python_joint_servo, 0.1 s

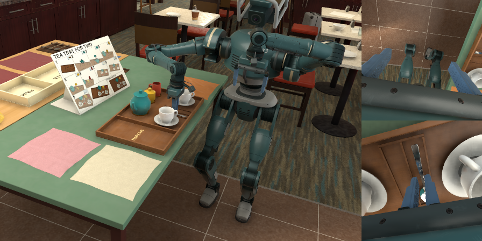R joints 63 61 -66 120 -101 96 139, 384 -258 37, 0 0 -100, 99 10 0, 13. L joints 120 28 -94 99 -62 96 -109, 408 84 259, 0 0 -100, 0 -100 0, 110. Torso joints 330. Base. Camera 1727 359 810, -80 -35 -49, -44 90 8
right.servo_j([1.093, 1.073, -1.148, 2.098, -1.761, 1.679, 2.434])
right.gripper.move(0.013)
left.servo_j([2.099, 0.497, -1.643, 1.726, -1.084, 1.676, -1.902])
left.gripper.move(0.110)
torso.move(0.330)
base.move(0.000, 0.000, 0.000)

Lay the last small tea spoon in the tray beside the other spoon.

right.servo_j([1.102, 1.073, -1.142, 2.100, -1.749, 1.690, 2.435])
